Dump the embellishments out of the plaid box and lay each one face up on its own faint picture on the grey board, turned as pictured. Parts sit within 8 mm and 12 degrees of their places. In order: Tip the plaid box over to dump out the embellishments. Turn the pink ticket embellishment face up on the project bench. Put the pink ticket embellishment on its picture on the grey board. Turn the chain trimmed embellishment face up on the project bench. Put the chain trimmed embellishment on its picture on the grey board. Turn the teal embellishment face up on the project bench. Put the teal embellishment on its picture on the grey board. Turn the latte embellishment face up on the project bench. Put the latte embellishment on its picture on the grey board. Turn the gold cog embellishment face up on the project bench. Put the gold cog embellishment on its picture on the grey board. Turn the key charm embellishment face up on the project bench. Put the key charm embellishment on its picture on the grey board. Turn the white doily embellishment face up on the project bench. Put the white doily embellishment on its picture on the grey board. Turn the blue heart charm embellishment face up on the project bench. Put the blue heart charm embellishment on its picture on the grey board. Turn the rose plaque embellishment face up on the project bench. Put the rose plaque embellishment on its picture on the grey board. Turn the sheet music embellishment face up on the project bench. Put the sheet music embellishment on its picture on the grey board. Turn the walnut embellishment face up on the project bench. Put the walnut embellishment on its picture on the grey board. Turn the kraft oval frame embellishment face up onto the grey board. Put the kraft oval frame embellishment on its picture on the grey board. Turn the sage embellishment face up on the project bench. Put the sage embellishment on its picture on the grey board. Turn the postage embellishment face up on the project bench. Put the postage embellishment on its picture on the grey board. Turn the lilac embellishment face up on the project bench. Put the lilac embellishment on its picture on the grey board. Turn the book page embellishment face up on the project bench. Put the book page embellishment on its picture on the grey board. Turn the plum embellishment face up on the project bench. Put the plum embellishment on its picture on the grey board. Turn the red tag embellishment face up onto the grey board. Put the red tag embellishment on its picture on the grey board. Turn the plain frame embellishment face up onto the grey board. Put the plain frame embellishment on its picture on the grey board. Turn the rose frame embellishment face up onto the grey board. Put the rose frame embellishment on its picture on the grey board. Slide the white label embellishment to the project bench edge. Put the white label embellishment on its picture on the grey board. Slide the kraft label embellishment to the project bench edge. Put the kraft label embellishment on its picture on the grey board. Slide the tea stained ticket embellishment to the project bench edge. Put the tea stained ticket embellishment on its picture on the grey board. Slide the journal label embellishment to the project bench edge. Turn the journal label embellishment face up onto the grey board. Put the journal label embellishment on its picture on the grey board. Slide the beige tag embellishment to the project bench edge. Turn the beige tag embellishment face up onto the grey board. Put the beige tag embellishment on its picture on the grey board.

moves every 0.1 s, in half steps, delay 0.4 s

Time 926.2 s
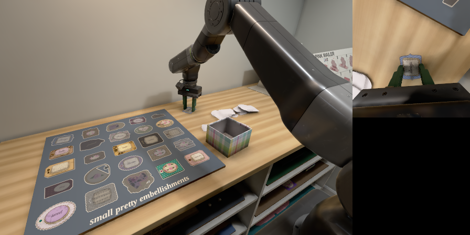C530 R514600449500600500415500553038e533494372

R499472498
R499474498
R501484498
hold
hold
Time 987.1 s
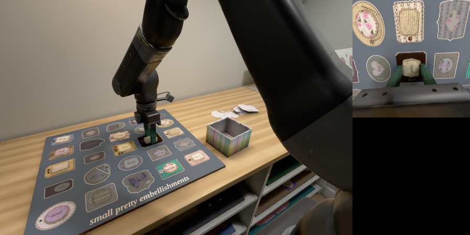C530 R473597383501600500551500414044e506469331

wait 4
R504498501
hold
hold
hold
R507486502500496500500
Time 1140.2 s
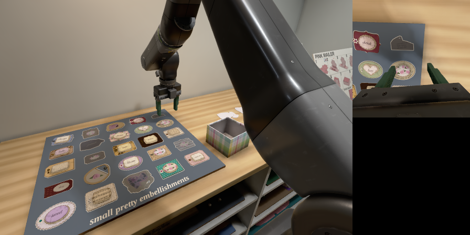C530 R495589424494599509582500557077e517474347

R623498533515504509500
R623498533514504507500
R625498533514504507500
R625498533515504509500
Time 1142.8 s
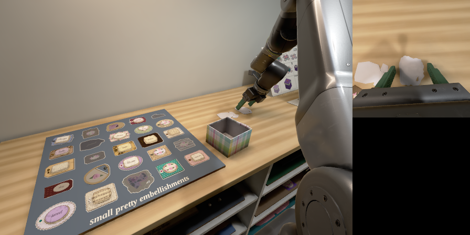C530 R584597449476587544588500548077e569483359

hold
R499500498500500500497
hold
hold
hold
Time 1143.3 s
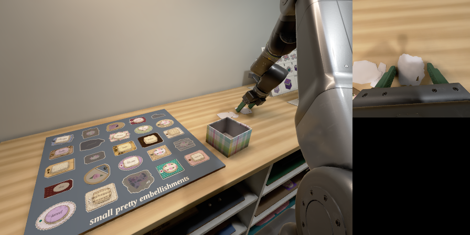C530 R584599448476587544588500547077e570484360

R499500496500500500497
hold
R499500496500500500497
hold
R499500498499500498497
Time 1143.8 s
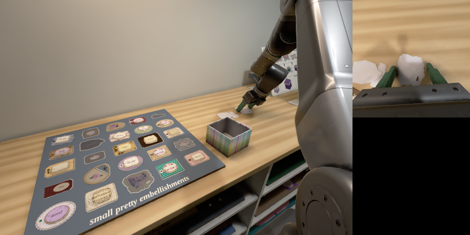C530 R584599448476587544588500547072e570484360

hold
R499500498500500500497
hold
R499498496
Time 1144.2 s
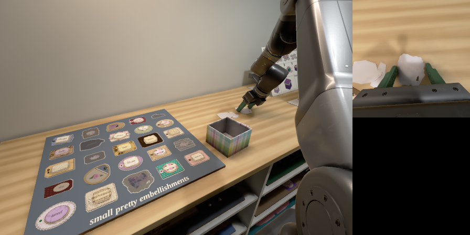C530 R584599448476587544588500547067e570484360

R499490496
R499478498
R499472498
R499474498
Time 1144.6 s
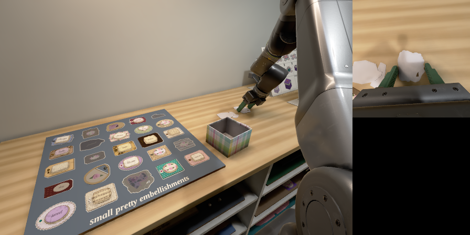C530 R584599448477587544588500547066e570484360

R499484498
hold
hold
R494482493498496499500
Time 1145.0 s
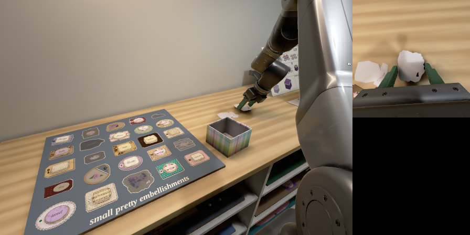C530 R584594448477587544588500547066e569481358

R484464488493490496500
R461458471482474486500
R441460456469458477500
R428470447465450468500
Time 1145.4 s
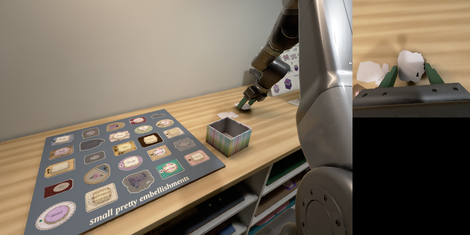C530 R584593448477587543588500548066e569481358

R422480442465446462500
R422486440466446459500
R424490442469448454500
R427492445474450451500
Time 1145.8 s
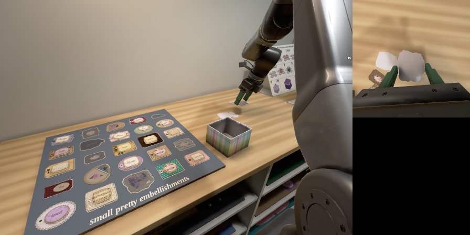C530 R573584440483597519571499571066e559476355

R430492446480452449500
R435492449486454446500
R435492451489454445500
R438492452493456444500
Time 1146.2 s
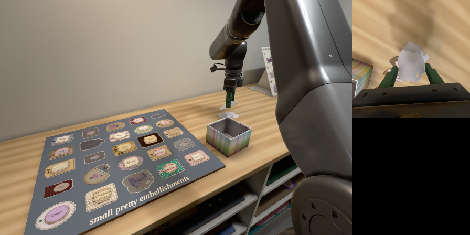C530 R558582429510599496541499591066e545474354

R440492454500458444500
R443494455503460443500
R445496457508460444500
R444500459514458444500
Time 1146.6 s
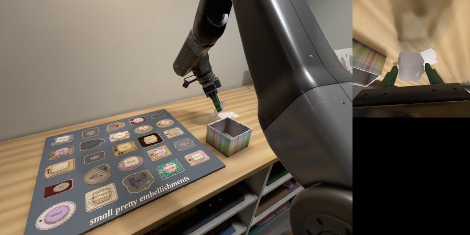C530 R541581417556583499502500600066e521473348

R445506459517460446500
R453522465517466456500
R466538472514474467500
R479538483508486483500
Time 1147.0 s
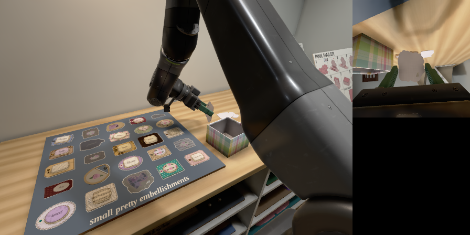C530 R528580407582551526470500595066e503477343

R492528492503496495516
R499512496
hold
R502500499
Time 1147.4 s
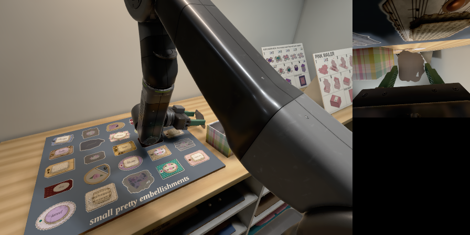C530 R520586401585527546452501588066e492486343

hold
hold
R502496499499500502500
R500490500493500514500
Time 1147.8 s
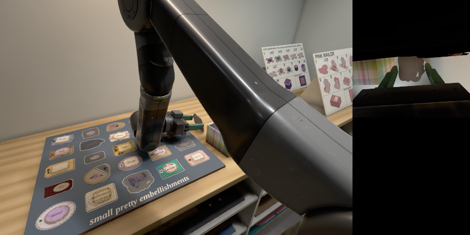C530 R519589401585526547451500587082e489490344

R499484498485502529497
R499490496476502544500
R494500493471500553500
R492508492470500558500
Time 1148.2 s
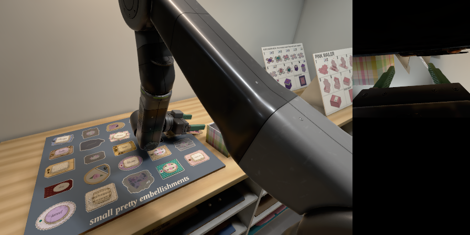C530 R519588401584528547451500587082e489490343

R492512492468500558497
R490514494468500558500
R490514494470500558500
R492514494469500556500
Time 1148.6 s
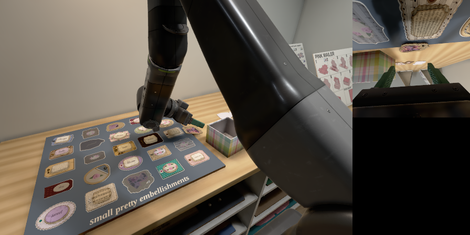C530 R518587400568563537452500588079e499475337

R492514494469500556500
R492512494474500548500
R492510494479500539497
R495506495487500522497
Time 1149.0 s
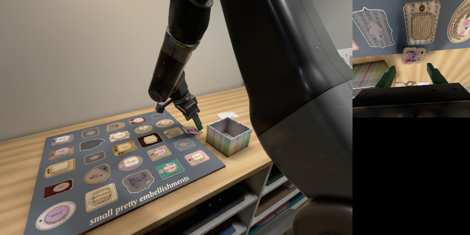C530 R516591399533592518452500588076e511465334

R499500496496500507497
R501498496500500500497
R501498496500500500500
hold
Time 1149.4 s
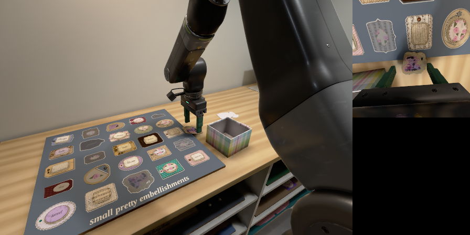C530 R515594399500600501452500588076e522464339

hold
hold
hold
hold
R502500499
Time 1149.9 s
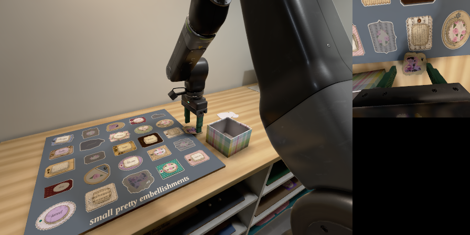C530 R515594398500600500452500588073e522464339

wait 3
R503506503500512500503
R506514509500524500500
R507522511500528500500
R505528509500526500500
R502522506
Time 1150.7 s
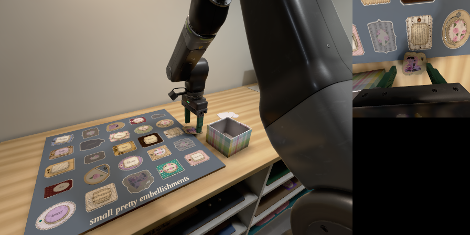C530 R515594398500600500452500588073e522464339

R500512500502504499500
hold
R501502496500500500497
hold
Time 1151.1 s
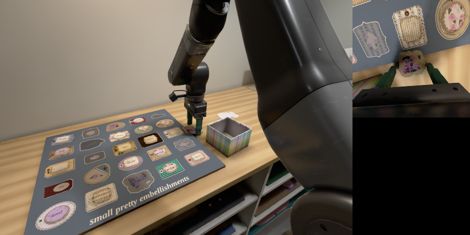C530 R516599401500600500471500596076e521468344

hold
hold
hold
R499502498500500500497
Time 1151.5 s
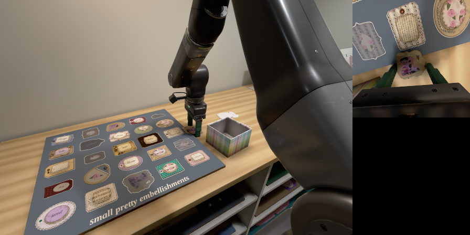C530 R516600401500600500472500596076e521469344

hold
R499502498500500500497
hold
hold
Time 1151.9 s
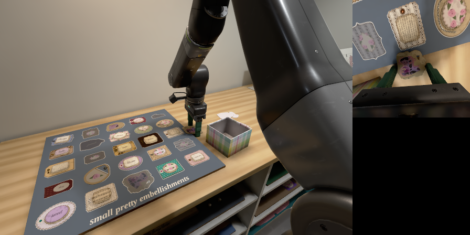C530 R516600401500600500472500596071e521469344

R499500498
R499490498
R499480498
R501474498
R501476498
R499484498
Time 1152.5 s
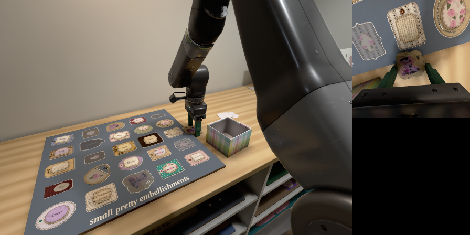C530 R516599401500600500472500596069e521468343

hold
hold
hold
R495488491502508499500
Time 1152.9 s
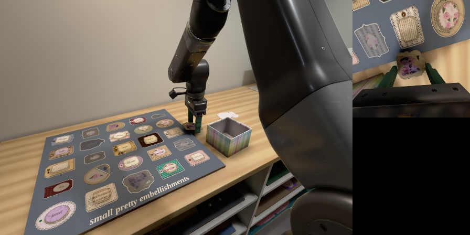C530 R516595401500600500472500596069e522466341

R489478480502520499500
R475476461501544498500
R464480443501568496500
R455484431499582496500
R449488427499590496500
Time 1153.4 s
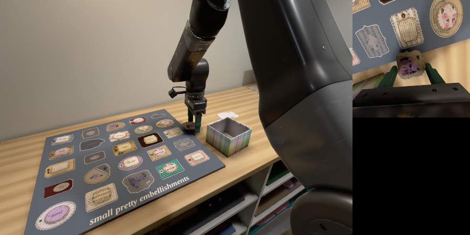C530 R515594400500600500474500597069e522465340

R448492423498592494500
R448496423497594495500
R449496425497594495500
R449496425495594497500
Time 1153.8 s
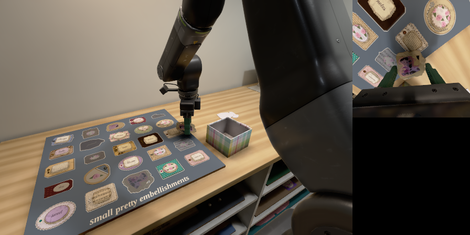C530 R507590387503600500529499596069e517459329

R450496422496594499500
R451496424496592499500
R449496425494592500500
R449496425494594500500
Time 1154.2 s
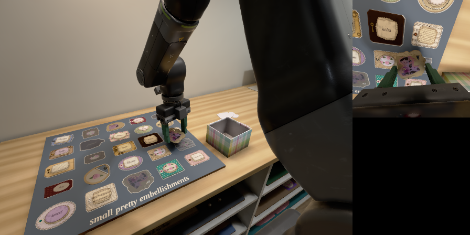C530 R495589370506600495585498553069e511456320

R451498424494594502500
R451502424495592503500
R452510428495588503500
R456518435495580503500
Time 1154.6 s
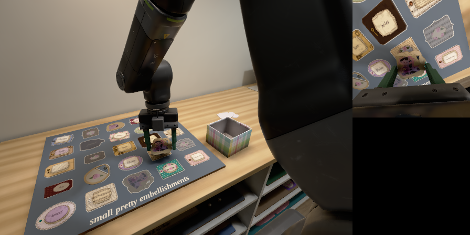C530 R483588353501599489599497485069e508453312

R472530458497554503500
R490536480499526502500
R498528494
R500514500500502500507
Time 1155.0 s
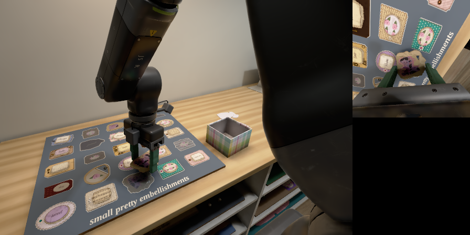C530 R472590337491599488567497426069e504452304

R502504501500500500500
hold
hold
hold
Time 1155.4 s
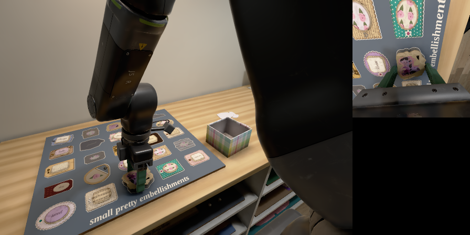C530 R469596333488599489552497414069e500455305

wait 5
R504480501
R509458504
R525432516
R546414531502498499484
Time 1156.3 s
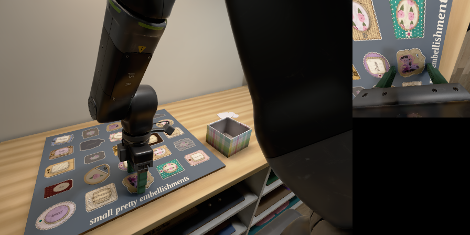C530 R469597333488599489552497414076e499455306

R570420552504496499500
R590442565503494497500
R601466575503494497500
R604482578505494495500
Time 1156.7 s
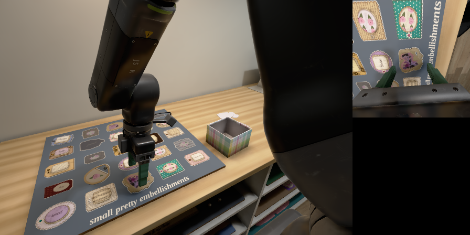C530 R473585336488599489552497415076e512448301

R604492580505494495500
R606498579505494497500
R608502579505494497500
R606502579505494497500
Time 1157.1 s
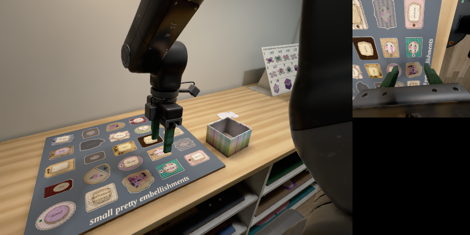C530 R490575349489599491555498416060e523444302

R606502579505494495500
R607500581505496495500
R607500581505496497500
R606502579505494497500
